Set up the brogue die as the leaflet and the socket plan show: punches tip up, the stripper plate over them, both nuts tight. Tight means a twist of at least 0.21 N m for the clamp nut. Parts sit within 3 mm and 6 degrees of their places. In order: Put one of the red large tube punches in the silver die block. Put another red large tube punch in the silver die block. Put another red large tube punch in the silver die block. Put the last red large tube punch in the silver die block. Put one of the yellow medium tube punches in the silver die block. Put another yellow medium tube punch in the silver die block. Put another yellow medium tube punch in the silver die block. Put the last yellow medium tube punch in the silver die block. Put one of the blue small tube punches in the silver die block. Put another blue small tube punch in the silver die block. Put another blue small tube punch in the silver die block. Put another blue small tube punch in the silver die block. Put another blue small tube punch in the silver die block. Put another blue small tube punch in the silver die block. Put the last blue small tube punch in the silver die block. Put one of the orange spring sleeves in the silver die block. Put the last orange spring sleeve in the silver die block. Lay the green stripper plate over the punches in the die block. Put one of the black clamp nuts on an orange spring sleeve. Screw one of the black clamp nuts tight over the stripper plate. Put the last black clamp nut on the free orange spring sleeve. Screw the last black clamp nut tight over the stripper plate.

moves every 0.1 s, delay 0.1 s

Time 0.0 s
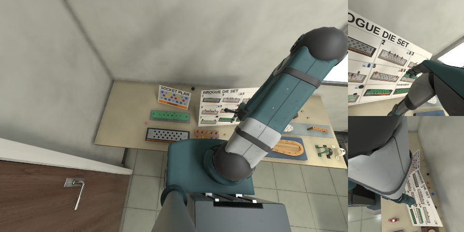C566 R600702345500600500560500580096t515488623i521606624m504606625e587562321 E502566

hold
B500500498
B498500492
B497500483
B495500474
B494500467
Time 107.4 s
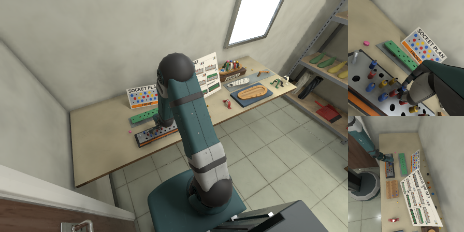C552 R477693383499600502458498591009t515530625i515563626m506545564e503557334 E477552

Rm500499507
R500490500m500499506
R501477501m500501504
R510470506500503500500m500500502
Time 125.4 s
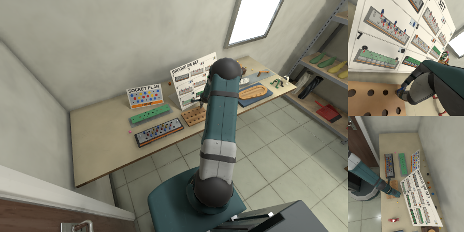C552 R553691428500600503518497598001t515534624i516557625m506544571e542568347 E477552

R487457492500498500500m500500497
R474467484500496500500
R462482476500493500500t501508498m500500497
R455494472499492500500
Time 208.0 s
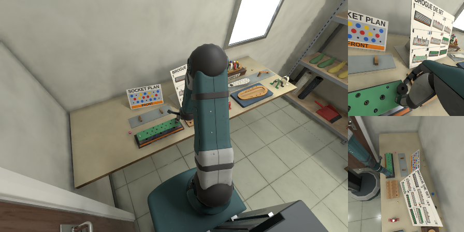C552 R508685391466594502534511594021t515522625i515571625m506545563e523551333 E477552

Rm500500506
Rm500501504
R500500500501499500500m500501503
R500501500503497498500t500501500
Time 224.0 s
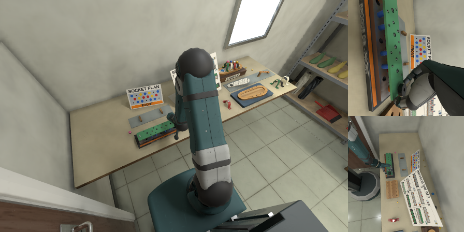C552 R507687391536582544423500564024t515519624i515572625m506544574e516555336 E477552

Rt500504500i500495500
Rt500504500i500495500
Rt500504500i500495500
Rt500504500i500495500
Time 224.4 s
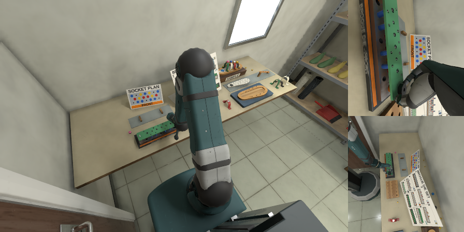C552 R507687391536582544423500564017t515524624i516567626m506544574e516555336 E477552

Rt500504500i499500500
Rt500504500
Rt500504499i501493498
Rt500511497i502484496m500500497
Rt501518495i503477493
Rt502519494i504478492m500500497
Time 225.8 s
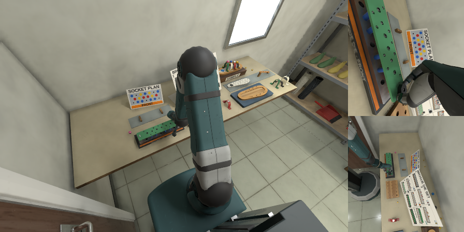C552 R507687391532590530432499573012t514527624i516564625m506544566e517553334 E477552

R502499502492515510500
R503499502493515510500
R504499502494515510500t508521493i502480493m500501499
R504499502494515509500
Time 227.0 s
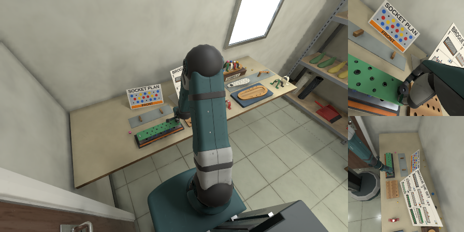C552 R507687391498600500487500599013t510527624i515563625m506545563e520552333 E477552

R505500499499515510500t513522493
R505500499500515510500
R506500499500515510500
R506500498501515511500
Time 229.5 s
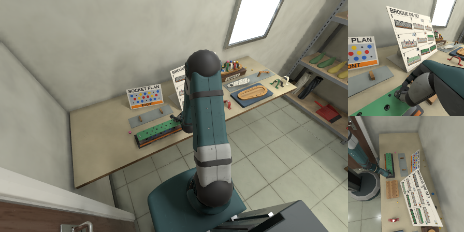C552 R507687393450581530552501585008t522530624i516560625m506545562e522558340 E477552

Rt497517495i503484494
Rt498508498i501492498
Rt500499500i500501500
Rt500498500i500502500
Rt500496500i500504500
Rt497489500i500513500m500499503
Rt494487500i500513500m500499504
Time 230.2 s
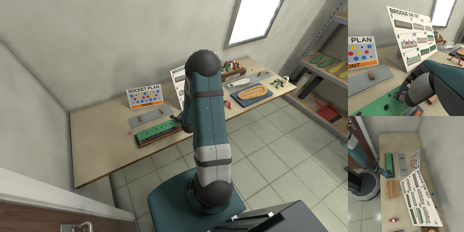C552 R507687393450581530552500585012t523527624i516563625m506545563e522558340 E477552

Rt494491500m500500507
Rt496498500m500500506
Rm500500506
Rm500500505
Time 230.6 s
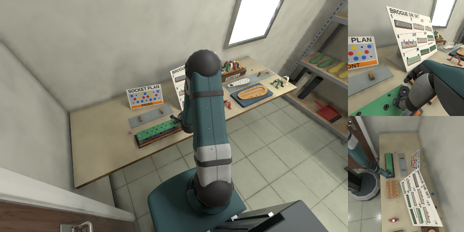C552 R507687393450581530552500585029t517516624i516576625m506544568e522558340 E477552

Rt499501500m500500503
hold
hold
R501495498495497496500
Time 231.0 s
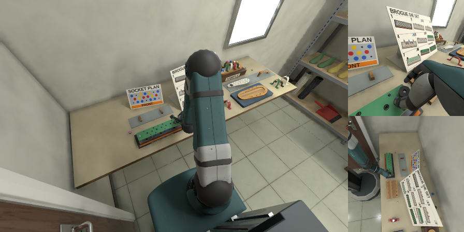C552 R507687393450581530552500586028t515517624i516576625m506544574e522558340 E477552

R502490496490495493500
R502486497488493492500
R501486500488493492500
R500483502488492492500
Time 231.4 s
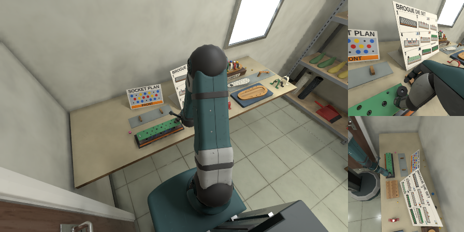C552 R508683391456589516546507589028t515517624i516576625m506544574e523552334 E477552

R499480502488492493500
R499478501489492493500
R499479501489492494500
R498479499489492494500
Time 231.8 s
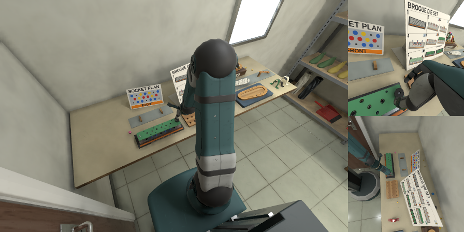C552 R508675391465593496537518591028t515517624i516576625m506544574e524545325 E477552

R498479496490491495500
R498479495490491495500
R498480494490491495500
R497481492490491495500
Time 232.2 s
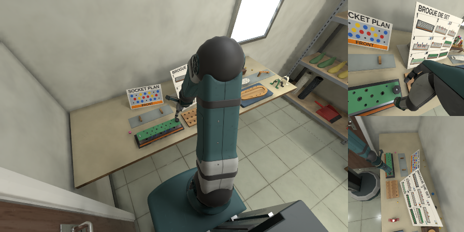C552 R508668389472594481529527592028t515517624i516576625m506544574e524541319 E477552

R496483489490490496500
R496484487490490496500
R497485487490490496500
R497486487491491497500
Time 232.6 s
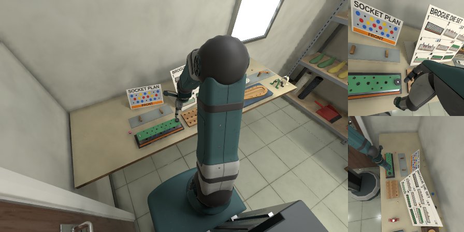C552 R507660383483591463517540590028t515517624i516576625m506544574e524538315 E477552

R496487486491490497500
R496488484491490497500
R496488485491490497500
R497489486491490497500
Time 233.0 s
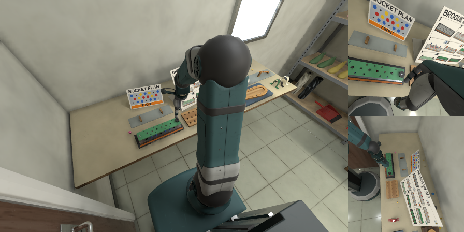C552 R506654377493586450506550586028t515517624i516576625m506544574e524537312 E477552

R497491487491490498500
R497492488491490498500
R497492488491490498500
R497493490491490498500
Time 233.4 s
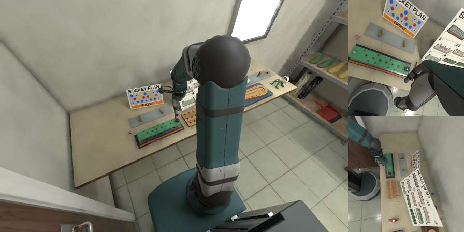C552 R505650371503580439496561579028t515517624i516576625m506544574e523537311 E477552

R498494492491490499500
R498496494492490499500
R499496494492491499500
hold
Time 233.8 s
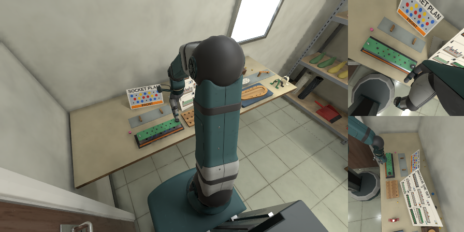C552 R505647367514572432487570571028t515517624i516576625m506544574e521538313 E477552

R500499499498498500500
hold
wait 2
Rt500497501i500505501m500500504
Rt500488502i501514502m499501521
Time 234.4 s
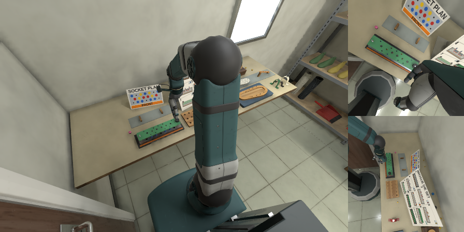C552 R505647367516570430484572568028t515517624i516576625m506544574e521539314 E477552

Rt500478501i504522501m498522542
Rt500476498i505520499m498555544
Rt500483497i504515497m499553528
Rm500540508
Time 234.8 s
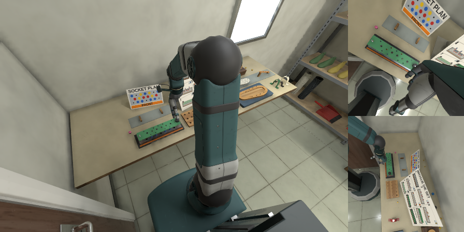C552 R505647367516570430484572568070t515497625i519598626m504565617e521539314 E477552

Rt500496499m500518500
hold
hold
hold
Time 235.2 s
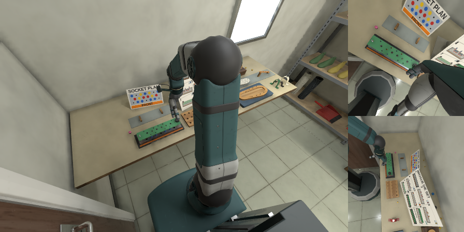C552 R505647367516570430484572568096t515488623i521606624m504606625e521539314 E477552

Rt501505501i501507497
Rt502508502i502509497
Rt502509502i502509496
Rt502511501i501507496
Rt502510501
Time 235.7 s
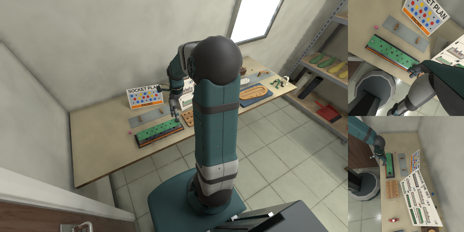C552 R505647367516570430484572568096t516495625i522614621m504606625e521539314 E477552

Rt502509500
Rt501509499
Rt501508499
hold
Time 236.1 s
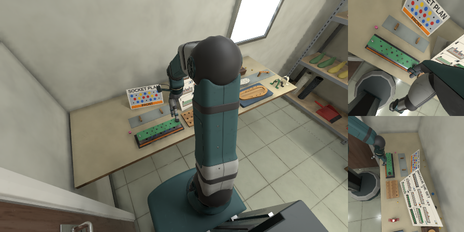C552 R505647367516570430484572568088t519507625i522614620m504606625e521539314 E477552

hold
hold
hold
B505500500
B513500500
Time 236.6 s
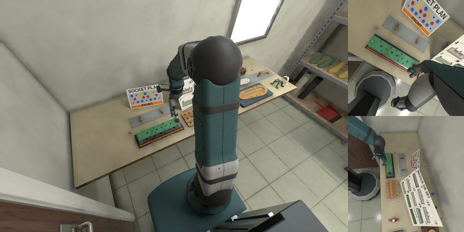C552 R505647367516570430484572568083t519512625i522615620m504606625e521539314 E477552

B524500501
B534500503
B544500504
B551500504
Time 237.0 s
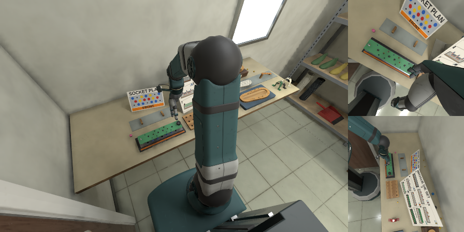C552 R504647367516570430484572568083t519512625i522615620m504606625e521538314 E477552

B558500504
B564500505
B569501505
B572501505
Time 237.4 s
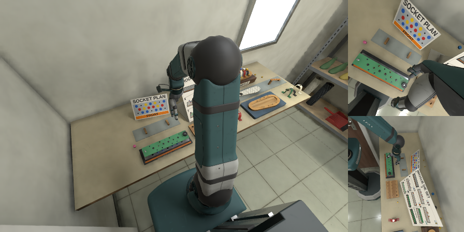C552 R504647367516570430484572568083t519512625i522615620m504606625e521539314 E477552

B573500504
B572500503
B570500504
B568501505
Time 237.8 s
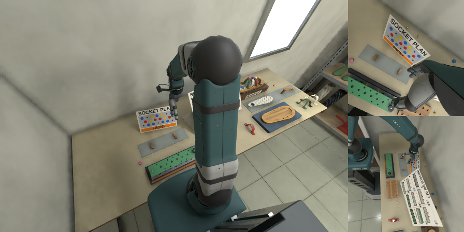C552 R505647367516570430484572568083t519512625i522615620m504606625e521539314 E477552

B563500504
Ri501505498 B557500503
B549500502
Ri501504498 B541500503
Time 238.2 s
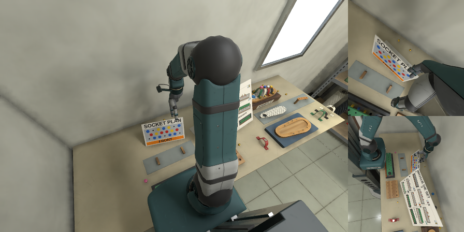C552 R505647366516570430484572568084t519512625i523616620m504606625e521539314 E477552

Ri500506496 B532500502
Ri500506496 B522500502
B511500501
hold
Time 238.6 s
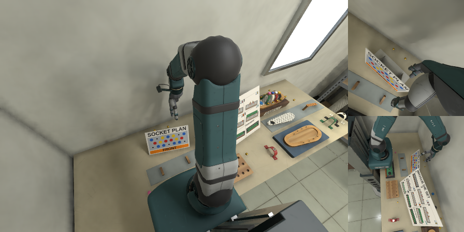C552 R505647366516570430484572568086t519512625i523621617m504606625e521539314 E477552

hold
Rt500499500i500504497
hold
hold
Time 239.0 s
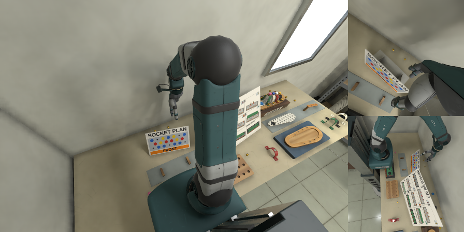C552 R505647367516570430484572568087t519513625i523622616m504606625e521539314 E477552

Ri501504497
hold
hold
R511505506500504500500
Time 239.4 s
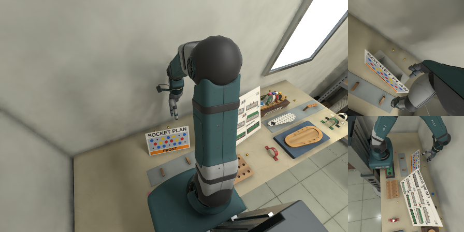C552 R505647367516570430484572568087t519512625i524622616m504606625e521539314 E477552

R524510511500508500500
R535514517500510500500
R539516519501511500500
R541518520503510501500
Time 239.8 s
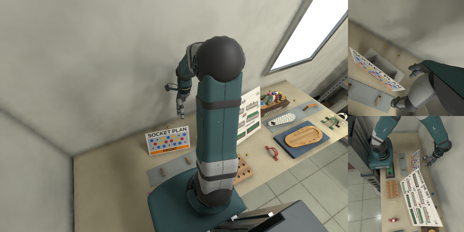C552 R513650370510570429491572569088t519512625i524622616m504606625e524540318 E477552

R542518521504509501500
R541517522504509500500i500504497
R541517522505508500500
R540517523505507500500
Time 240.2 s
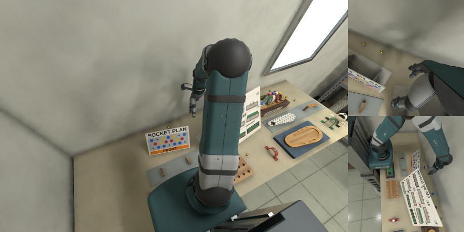C552 R530658379499572431500569572088t519512625i524622616m504606625e531545325 E477552

R541517524505507500500
R541517525504506500500
R541517525505505499500
R541517525505505499500
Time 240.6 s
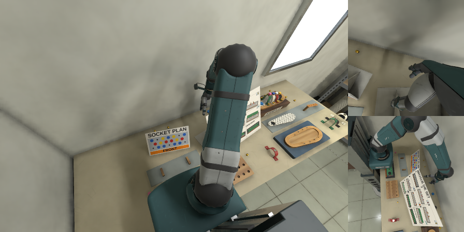C552 R547665389493576436508565576088t519512625i523622616m504606625e540551332 E477552

R541516526505505499500
R541516526504504499500
R542516525505504499500
R542516525505504498500
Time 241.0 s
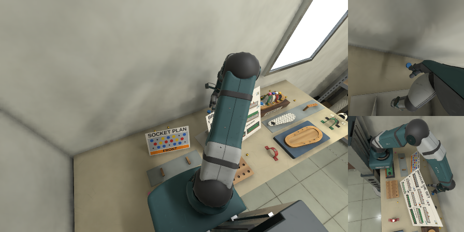C552 R566673400489580441515560579088t519512625i523622616m504606625e548559339 E477552

R542515525505503498500
R542514526503503499500
R543513526502504499500i500504497
R542512526502505499500
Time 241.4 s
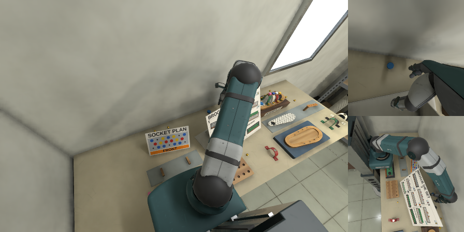C552 R584679411487583445520556580088t519512625i523622616m504606625e557571345 E477552

R539511524502504499500
R532509520501503500500
R524506515500503500500
R513503508
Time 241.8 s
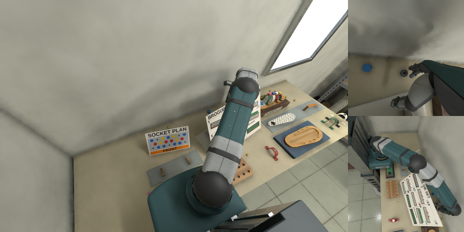C552 R597682419485583447524555580088t519512625i523622616m504606625e565588349 E477552

R504501503
hold
hold
R499508500501498500500
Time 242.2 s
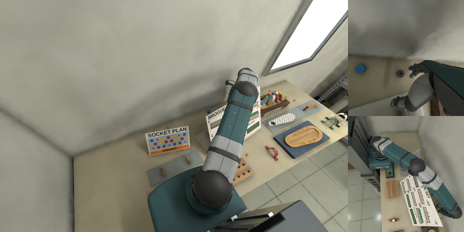C552 R601683421484583447526555579088t519512625i523623616m504606625e567593350 E477552

R499516499500496500500
R499519499500496500500
R500516500
R500511500
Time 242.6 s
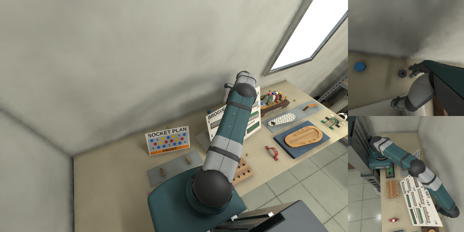C552 R601688421487584447523555580088t519512625i523623616m504606625e567596351 E477552

R499508499
R496504498
R492501495
R486499490
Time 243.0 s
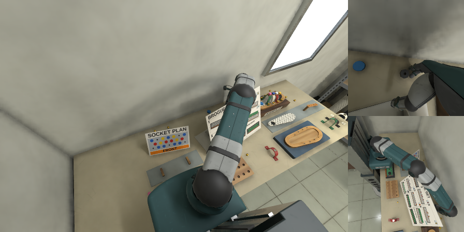C552 R600692420487584447523555581088t519512625i523623616m504606625e567597351 E477552

R482499486499500501500
R479499484
R477499483498500501500i501504497
R475499482
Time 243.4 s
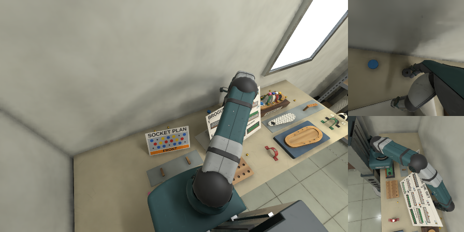C552 R592692415486583446522556580088t519512625i523623616m504606625e564588350 E477552

R475499481498501501500
R475499482
R474499482499503501500i500504497
R473499483499505501500
